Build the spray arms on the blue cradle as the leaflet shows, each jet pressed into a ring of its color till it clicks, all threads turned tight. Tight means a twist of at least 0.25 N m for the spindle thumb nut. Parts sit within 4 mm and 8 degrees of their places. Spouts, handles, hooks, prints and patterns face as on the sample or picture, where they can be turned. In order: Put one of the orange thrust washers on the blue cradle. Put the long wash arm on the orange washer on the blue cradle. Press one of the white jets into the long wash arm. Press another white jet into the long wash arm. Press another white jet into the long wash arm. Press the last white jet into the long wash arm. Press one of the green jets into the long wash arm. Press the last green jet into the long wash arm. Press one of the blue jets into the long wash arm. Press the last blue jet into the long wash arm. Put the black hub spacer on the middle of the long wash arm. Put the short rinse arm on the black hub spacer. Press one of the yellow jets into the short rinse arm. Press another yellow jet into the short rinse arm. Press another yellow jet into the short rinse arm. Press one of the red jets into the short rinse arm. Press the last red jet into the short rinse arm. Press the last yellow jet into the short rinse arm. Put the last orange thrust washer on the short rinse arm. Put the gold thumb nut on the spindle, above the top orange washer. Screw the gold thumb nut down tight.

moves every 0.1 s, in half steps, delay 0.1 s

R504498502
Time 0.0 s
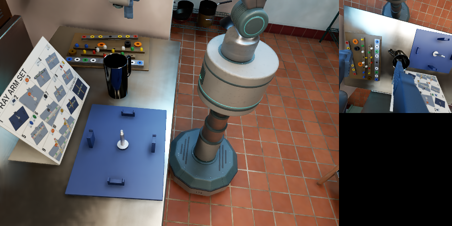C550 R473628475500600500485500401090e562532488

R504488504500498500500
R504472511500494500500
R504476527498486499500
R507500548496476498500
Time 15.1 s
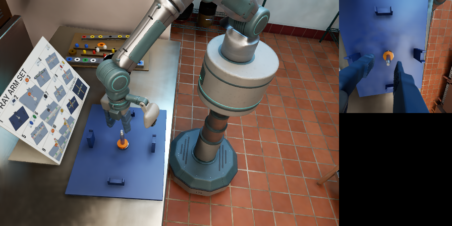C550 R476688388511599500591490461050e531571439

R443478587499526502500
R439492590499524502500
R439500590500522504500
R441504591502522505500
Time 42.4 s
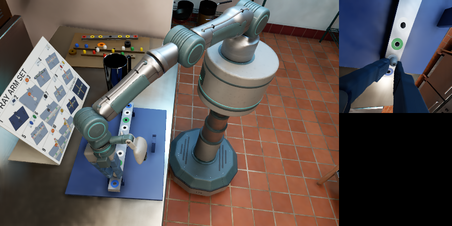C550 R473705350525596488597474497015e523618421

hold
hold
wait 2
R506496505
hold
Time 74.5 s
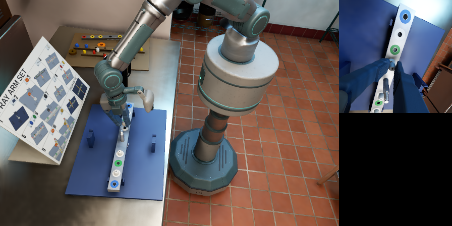C550 R475703403519598499598481497016e523576443

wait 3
R505504498499500502500
R504508496
R504510496
R503508499499500502490
R504508502
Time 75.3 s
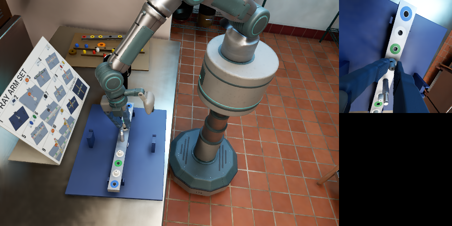C550 R475704402519598499598481497016e523577443

R503506504
hold
hold
hold
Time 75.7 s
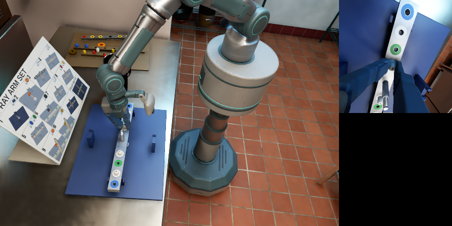C550 R475706402518598499598482497015e522578442

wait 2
R502504501
R504510502
R504514502
R504516500
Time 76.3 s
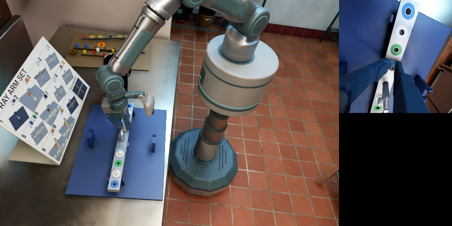C550 R475708402518598499598482497015e522579442

R504524500
R506528501
hold
R506526501
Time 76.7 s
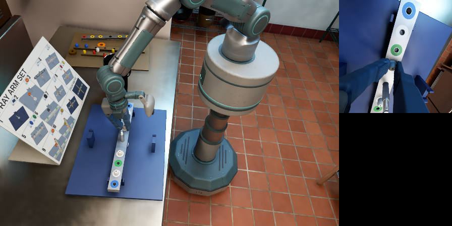C550 R475708402518598499598482497015e521580442

R504514500
R504502502
R504496502
R504494502
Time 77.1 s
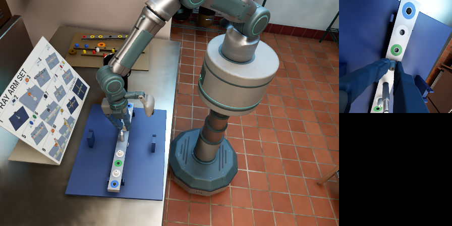C550 R475708402518598499598482497015e522580442

hold
hold
R504494502
hold
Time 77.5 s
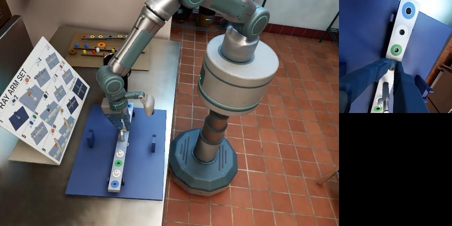C550 R475708402518598499598482497015e522579442

hold
R502494501500500500510
hold
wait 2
R503488504
